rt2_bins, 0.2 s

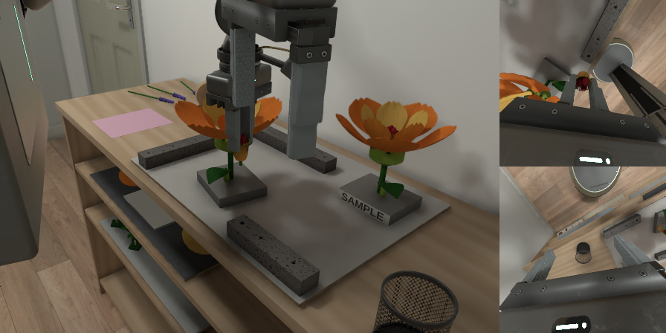R 343 -218 1243, 0 0 -100, 0 100 0, 110. L 424 67 1084, 0 0 -100, -85 -52 0, 24. Base. Camera 201 -524 1371, 33 82 -47, 93 -37 1

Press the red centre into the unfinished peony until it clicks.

0 128 128 128 128 128 128 0 135 157 159 127 127 133 208 128 128 128
